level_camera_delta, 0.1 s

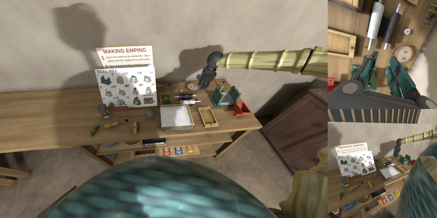R 287 512 655, 1 97 25, -10 -25 96, 33. Camera 674, 0 77 64, 100 0 0

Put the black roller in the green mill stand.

R458531515492500502500
